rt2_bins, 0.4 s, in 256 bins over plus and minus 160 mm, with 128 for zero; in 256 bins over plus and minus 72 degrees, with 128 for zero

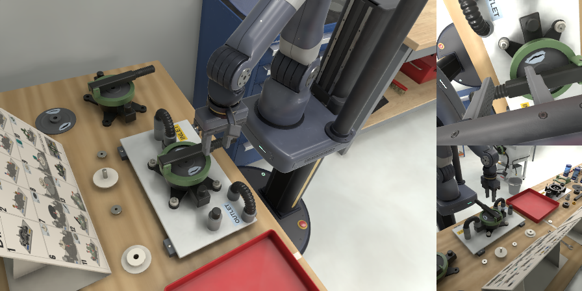R 376 118 145, -1 1 -100, 100 0 -1, 46. Base. Camera 709 546 740, -42 -53 -74, -86 50 13

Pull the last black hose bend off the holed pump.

0 152 56 136 128 128 128 149 128 128 128
